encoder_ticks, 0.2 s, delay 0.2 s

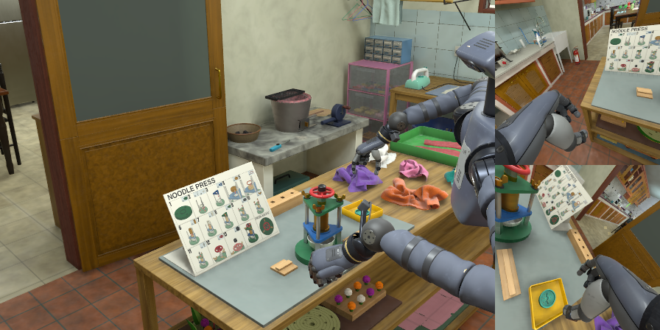R joints 74 107 -96 119 74 -31 13, 389 -477 200, 3 -1 -100, 99 11 2, 43, tips 15 7 124, 15 87 125, 6 43 74, -10 40 66, -22 39 59. L joints -18 73 10 130 58 -52 58, 441 301 234, 7 -42 -91, -99 -17 0, 15, tips 15 -26 124, 15 -68 125, 7 -43 74, -10 -40 66, -22 -39 59. Torso joints 786. Base. Camera 317 1412 978, 25 -89 -37, -97 -26 -3
2884,3262,959,3399,2890,1694,2198,43,15,7,124,15,87,125,6,43,74,-10,40,66,-22,39,59,1839,2876,2163,3531,2706,1453,2711,15,15,-26,124,15,-68,125,7,-43,74,-10,-40,66,-22,-39,59,786,0,0,2048

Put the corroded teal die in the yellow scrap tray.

2889,3272,985,3407,2920,1667,2180,43,15,7,124,15,87,125,6,43,74,-10,40,66,-21,39,59,1840,2876,2161,3531,2705,1453,2711,15,15,-26,124,15,-68,125,7,-44,74,-10,-40,66,-21,-39,59,786,0,0,2048
